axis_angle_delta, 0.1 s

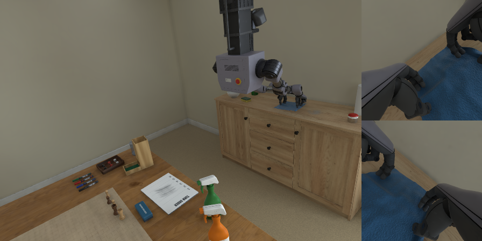R 698 -78 871, 0 4 -100, 100 9 0, 36, tips 15 21 124, 23 72 125, 5 73 125, -11 40 66, -27 38 60. L 692 75 870, 0 -4 -100, -100 6 0, 37, tips 15 -21 125, 23 -72 125, 5 -72 125, -11 -40 66, -27 -38 60. Base. Camera -1289 -1058 1737, 52 76 -39, 78 -61 -16

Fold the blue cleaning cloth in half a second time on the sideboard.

right position: 0.0 0.0 -0.3; gripper: 3.6; thumb: 0.0 0.0 0.0; index: 0.0 0.0 0.0; middle: 0.0 0.0 0.0; ring: 0.0 0.0 0.0; little: 0.0 0.1 -0.1
left position: 0.0 0.0 -0.4; gripper: 3.7; thumb: 0.0 0.1 0.0; index: 0.0 0.0 0.0; middle: 0.0 0.0 0.0; ring: 0.0 0.0 -0.1; little: 0.0 0.0 -0.1
base: 0.0 0.0 0.0
